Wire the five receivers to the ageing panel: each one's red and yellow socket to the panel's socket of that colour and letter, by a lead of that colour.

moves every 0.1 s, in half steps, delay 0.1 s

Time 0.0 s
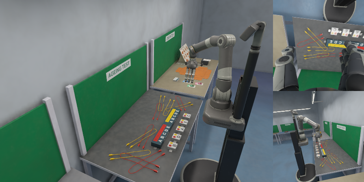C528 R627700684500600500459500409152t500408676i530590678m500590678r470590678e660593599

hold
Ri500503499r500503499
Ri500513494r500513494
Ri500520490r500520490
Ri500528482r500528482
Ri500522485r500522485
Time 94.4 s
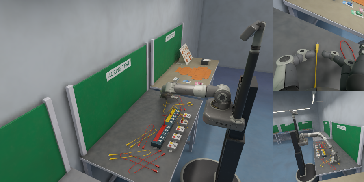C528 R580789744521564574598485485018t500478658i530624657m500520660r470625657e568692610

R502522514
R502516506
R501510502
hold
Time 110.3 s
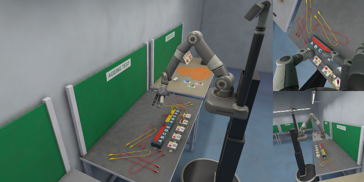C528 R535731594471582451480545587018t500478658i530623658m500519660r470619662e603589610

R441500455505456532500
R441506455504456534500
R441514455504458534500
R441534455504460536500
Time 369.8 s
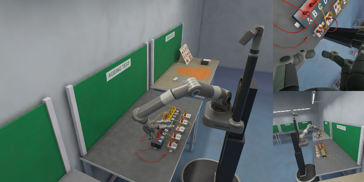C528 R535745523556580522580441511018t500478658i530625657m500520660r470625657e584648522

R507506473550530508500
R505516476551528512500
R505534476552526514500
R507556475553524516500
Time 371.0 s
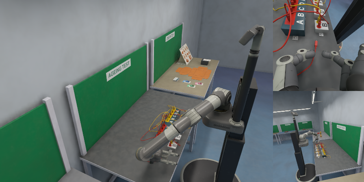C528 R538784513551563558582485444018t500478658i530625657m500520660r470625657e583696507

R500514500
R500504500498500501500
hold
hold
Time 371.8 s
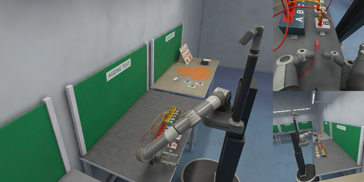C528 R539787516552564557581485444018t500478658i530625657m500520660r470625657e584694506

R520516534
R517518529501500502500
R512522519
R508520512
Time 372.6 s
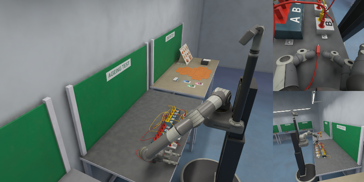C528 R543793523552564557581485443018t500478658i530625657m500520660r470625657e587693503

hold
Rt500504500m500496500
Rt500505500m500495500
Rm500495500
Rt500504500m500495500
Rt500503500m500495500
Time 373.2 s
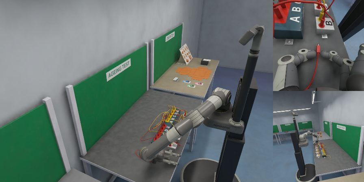C528 R543793522551564557581485443010t500482658i530625657m500515660r470625657e587693503

Rt500503500m500495500
Rt500499500m500499500
Rt500502498i500498502m500495497r500497502
Ri500495504r500495504
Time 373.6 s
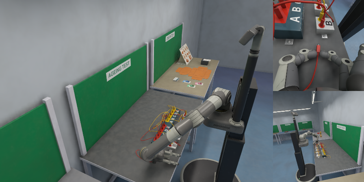C528 R543793522551564557581485443006t500483659i530625657m500513661r470625657e587693503

Rt500504498i500494505m500495497r500494505
Rm500495498
R500498500t500505498i500495504m500494497r500495504
R500494500i500495504m500493497r500495504
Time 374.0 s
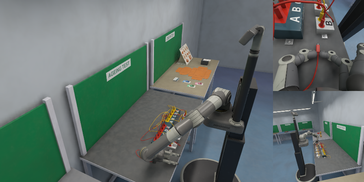C528 R543793522552564557581485443005t500484658i530619662m500512660r470620661e587693503

R501486502t500505497i500495504m500492496r500494504
R501480502
R502472499t500506497i500496502m500490495r500496503
R502470499
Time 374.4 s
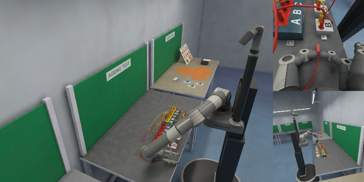C528 R544790523551564557581485443005t500484658i530614666m500512660r470613665e588689502

R500480500t500507496i500497502m500489494r500497503
Rt500508495i500498502m500488493r500497502
Rt500509495i500497502m500487493r500496502
hold
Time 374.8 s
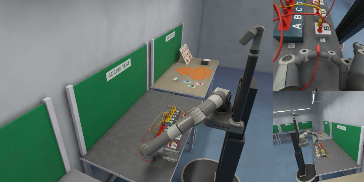C528 R544787522551564557581485443005t500484658i530611668m500512660r470610668e588687502

R500498500t500510494i500497502m500486492r500497502
R500492500i500498502m500485491e495492504
R500480500i500497502m500484491r500497502e493480504
R501468502e498468501
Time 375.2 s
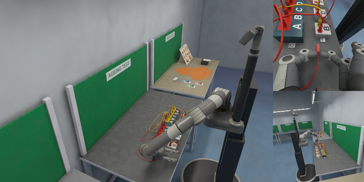C528 R544785522552564557581485443004t500484658i530608670m500512660r470607670e588685502

R501458502t500511493i500499500m500483490r500497502e500458500
R500454500t500512493i500498501m500482489r500497502e500456500
R500456500t500512492i500497502r500497502e501458498
R500458500t500513492i500496502m500481488r500497501e500460500
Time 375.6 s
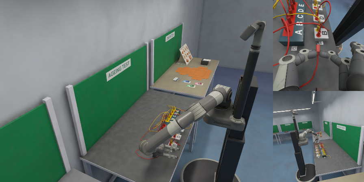C528 R543776522551564557581485443004t500484659i530605671m500511661r470604672e588676502

R500466500e498466501
R501462502t500514491i500497501m500479487r500497501e500462500
R501458502i500497501m500479486r500497501e500458500
R500460500e500462500
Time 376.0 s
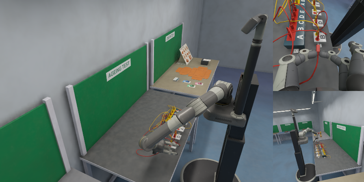C528 R543767523551564557581485443004t500484659i530600673m500511661r470600673e588667502

R500466500t500515490i500497502m500478485r500497502e500468500
R500468500e500468500
R502466499i500497502m500477485r500497502e498466501
R502468501e498468501
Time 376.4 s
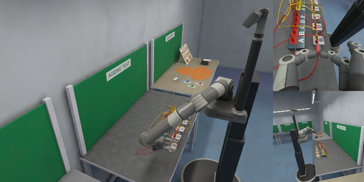C528 R543760522551564557581485443004t500484659i530597675m500511661r470598675e588659502

R501472502e498472501
R500470500e498470501
R500466500e498466501
R500470500e498470501
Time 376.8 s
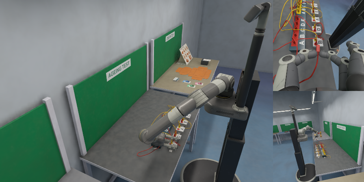C528 R544753522552564557581485443004t500484659i530596676m500511661r470596676e588652502

R500482500e498482501
hold
hold
hold
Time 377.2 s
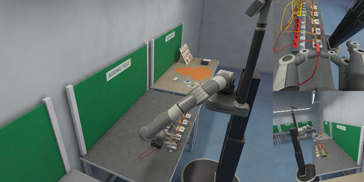C528 R543750522552564557581485443004t500484659i530596676m500511661r470596676e588650502

hold
hold
R494494516493504498500i500499500m500478486r500499500
R485488535487510498500t500513491m500480487
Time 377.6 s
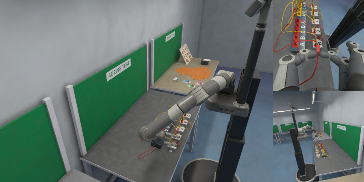C528 R543750523552564557581485443004t500484659i530596676m500511661r470596676e587649503

R472478568476518495500t500512492i500499500m500482488
R461472596462526492500m500483489
R455476619451532495500t500511493m500483490
R457484631444532500500m500484490e433464623
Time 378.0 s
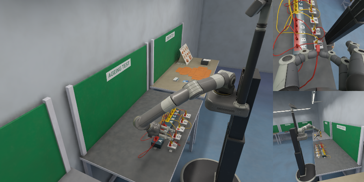C528 R537745538562572533571468437004t500484659i530594676m500511661r470595676e574640521

R461490632441530506500m500485491e445472626
R466494628444530514500t500510493
R474498620446526522500
R485500613448524528500
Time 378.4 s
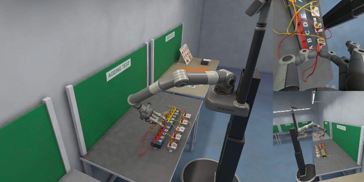C528 R528744565559579485559445441004t500484659i530594676m500511661r470595676e564634550

R492498602453522530500e493466629
R499500592457520533500e502470622
R507500583464520535500e510470601
R515500575469522538500e515470589
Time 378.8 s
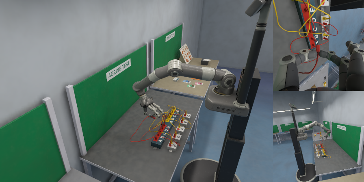C528 R526744586535579449564440452004t500484659i530594676m500511661r470595676e564627576

R523500564474522539500e518472578
R529500556478522540500
R537500548482524538500
R543500540488524537500
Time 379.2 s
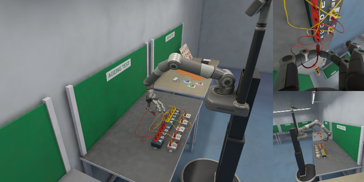C528 R531744600503573431572451451004t500484659i530594676m500511661r470595676e568621592

R552500529493524533500
R558500521498526530500
R565500510503526526500
R571500502507524523500
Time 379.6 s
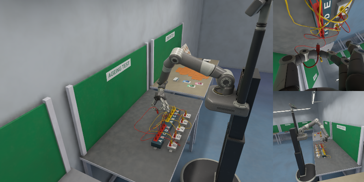C528 R541744606471567431571467438004t500484659i530594676m500511661r470595676e574614601

R577500494511522518500e515472502
R583500486517520514500e510476493
R591510476519518509500e506484492
R597524470520514503500e498502494
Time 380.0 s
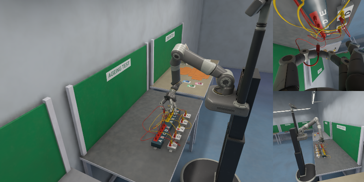C528 R559744604452568445563483424004t500484659i530594676m500511661r470595676e576609601

R598546464518508499500e483532499
R595566460518504497500e471562506
R581586464515502496500
R563596472513500494500
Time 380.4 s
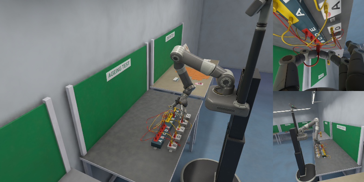C528 R580756597449575458558494419004t500484659i530594676m500511661r470595676e571622603

R537588483507500496500
R516572491
R505550496
R502532499
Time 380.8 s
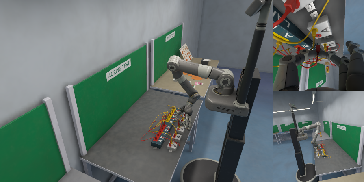C528 R587774594450577461558497418004t500484659i530594676m500511661r470595676e568639608

R502516501
hold
hold
hold
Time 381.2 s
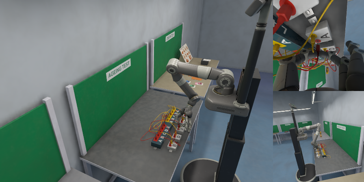C528 R587777593450578462558497419004t500484659i530594676m500511661r470595676e568641608

hold
hold
R501498502500500500500
hold
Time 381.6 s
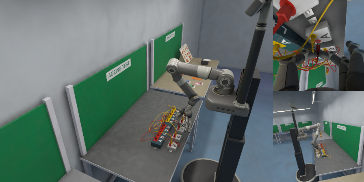C528 R587777593450578462558497419004t500484659i530594676m500511661r470595676e568641608

hold
R501504504499500502500
R499506504497500505500
R499506504
R501506504
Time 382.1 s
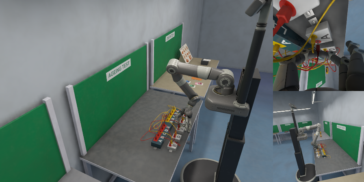C528 R587778594449576461558498419004t500484659i530594676m500511661r470595676e569643610

R501506502e497508497
R501506502
R501506504
R501504504
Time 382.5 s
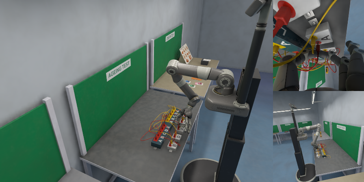C528 R586779593449576461558498419004t500484659i530594676m500511661r470595676e568644609

R501504504
hold
hold
hold
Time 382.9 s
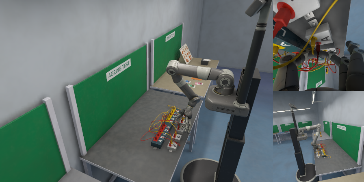C528 R587780593449576461558498419004t500484658i530594676m500512661r470595676e568645609

R501504504498502499500t500512493i500501500m500482489
R499506504499502496500t500515491m500477485
R499504504506502486500t500516490m500476484
R499504502514500477500i500499500
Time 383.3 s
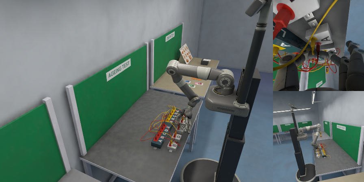C528 R587780594450578461558497418004t500484659i530596676m500512661r470595676e567643606

R498504499519500472500
R496502499519500472500
R496502499519500472500
R498502499517500472500
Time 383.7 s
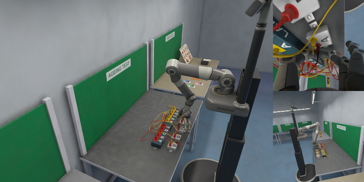C528 R586780594467590473558496418004t500484659i530594676m500512661r470595676e563634584

R498504499512500482500
R498508501
R501512502
R500516500
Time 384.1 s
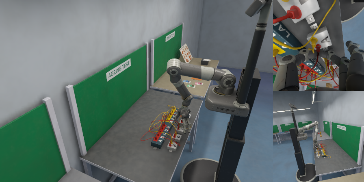C528 R586781594476595479557496418004t500484658i530594676m500512660r470595676e563631576

R497516497
R497518497
R497522497
R495524497
